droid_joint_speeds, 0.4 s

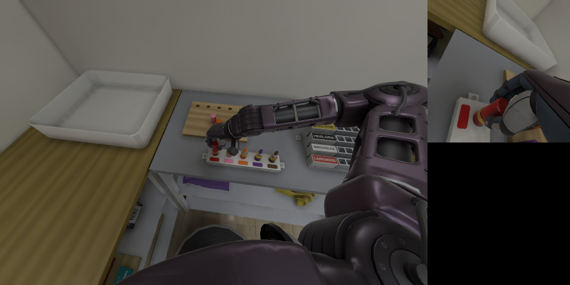R joints 92 58 -111 130 51 -44 46, 420 -102 68, 1 2 -100, 74 68 2, 17, tips 12 24 105, 20 53 106, 6 54 106, -9 36 47, -18 35 42. Torso joints 615. Head -14 54. Camera 121 -20 526, 56 -14 -81, -25 -97 0

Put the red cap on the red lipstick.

[0.00, 0.00, 0.00, 0.00, 0.00, 0.00, 0.00, 0.58, -0.002, -0.039, 0.003, 0.002, 0.034, 0.001, 0.000, 0.032, 0.001, 0.000, -0.004, 0.006, -0.001, 0.001, 0.003, 0.000, 0.00, 0.00]
